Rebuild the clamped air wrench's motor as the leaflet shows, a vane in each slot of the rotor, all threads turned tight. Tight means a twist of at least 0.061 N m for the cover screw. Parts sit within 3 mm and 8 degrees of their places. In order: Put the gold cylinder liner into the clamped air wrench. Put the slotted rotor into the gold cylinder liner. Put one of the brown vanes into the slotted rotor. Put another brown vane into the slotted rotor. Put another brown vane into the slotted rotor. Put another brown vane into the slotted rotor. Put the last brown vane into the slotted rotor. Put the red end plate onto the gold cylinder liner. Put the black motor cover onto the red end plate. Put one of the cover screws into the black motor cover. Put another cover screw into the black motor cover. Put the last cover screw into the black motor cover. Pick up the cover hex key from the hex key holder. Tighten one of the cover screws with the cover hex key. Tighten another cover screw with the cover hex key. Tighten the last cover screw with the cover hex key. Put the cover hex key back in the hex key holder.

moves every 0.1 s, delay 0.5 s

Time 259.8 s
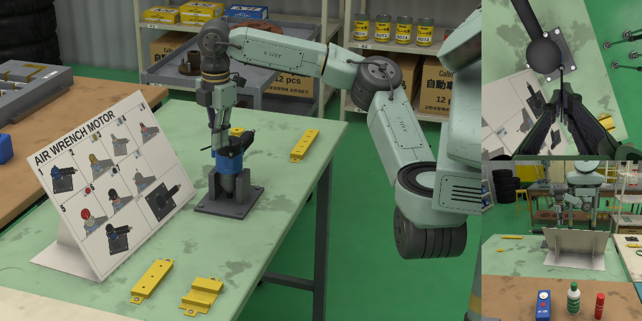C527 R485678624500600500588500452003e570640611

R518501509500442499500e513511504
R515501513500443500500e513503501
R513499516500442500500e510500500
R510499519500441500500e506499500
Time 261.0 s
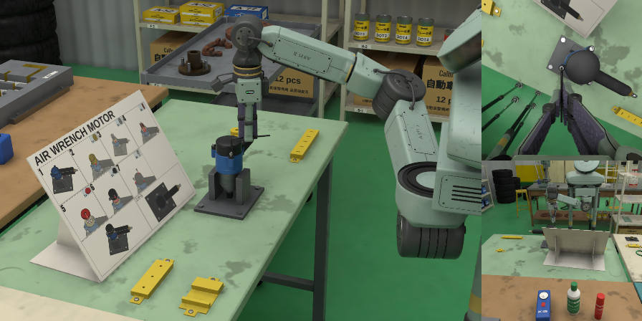C527 R499678638500600500461500592003e581648615

R480499503501441501500
R479500499501443500500
R482500496501450500500
R485500494500457500500
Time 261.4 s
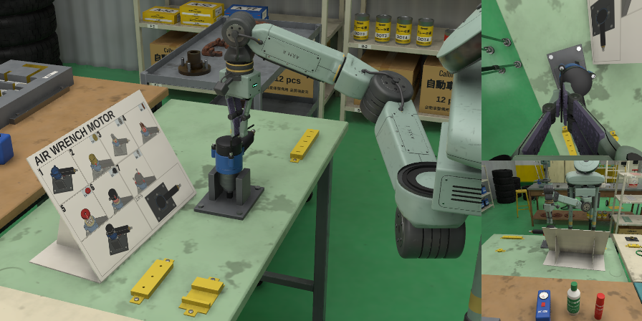C527 R493678643500600499405501532003e573648615

R490500495500468500500
R494500496500480500500
R498500497500488501500
R499500498500493501500
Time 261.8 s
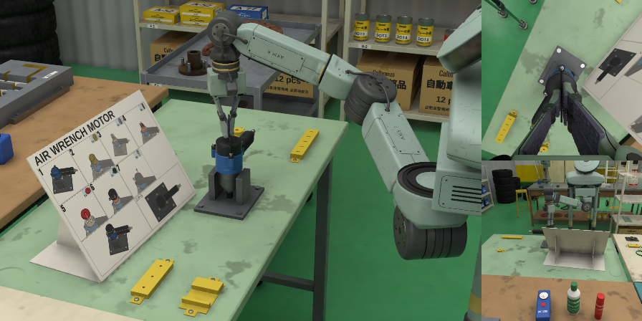C527 R486678643500600500406500466003e565649614

R499500500500497500500
R499500500
hold
hold
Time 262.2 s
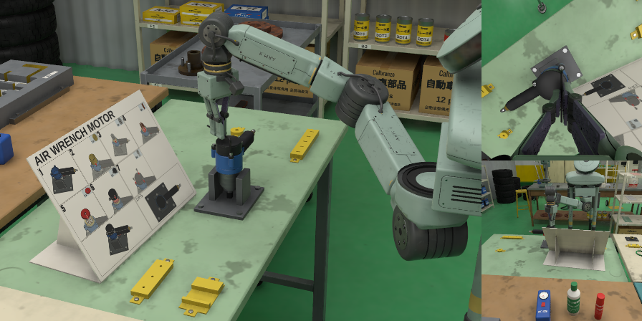C527 R483678641500600500423500436003e562650613

R502501500500505500500
R504502500500510500500
R505502501500511500500
R503501502500509500500
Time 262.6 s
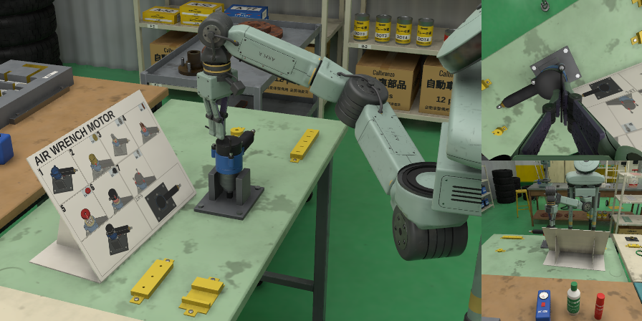C527 R483678641500600500425500434003e562650613

R502501502500507500500
R502502501500507500500
R502502501500507500500
R502502501500507500500
